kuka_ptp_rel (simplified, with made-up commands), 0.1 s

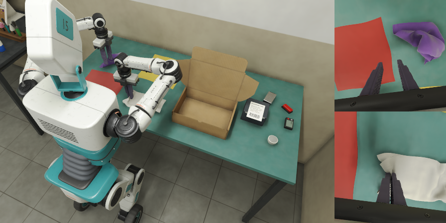R joints 103 12 -105 99 -80 79 -100, 404 -13 21, 1 -5 -100, 7 -100 5, 3. L joints 107 34 -100 78 104 -92 -46, 541 209 113, 0 0 -100, 100 1 0, 39. Torso joints 258. Base. Camera -360 -579 1018, 58 25 -77, 41 -91 1

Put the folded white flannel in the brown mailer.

R: PTP_REL {A1 0.28, A2 0.51, A3 0.39, A4 0.07, A5 0.45, A6 0.30, A7 -0.43}
R: GRIP(6.1)
